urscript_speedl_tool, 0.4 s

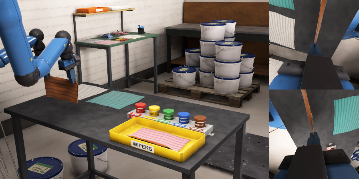R -328 451 1638, 10 99 14, 59 -17 79, 2. L -487 452 1755, 11 98 14, -59 17 -79, 2. Base. Camera 1485, -1 30 96, 100 3 0

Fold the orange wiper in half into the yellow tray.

speedl(in_tool([0.000, 0.000, 0.000, 0.00, 0.00, 0.00]), a=5) # right
rq_move(254) # right
speedl(in_tool([0.000, 0.000, 0.000, 0.00, 0.00, 0.00]), a=5) # left
rq_move(254) # left
set_base([-0.001, -0.247, 0.000])
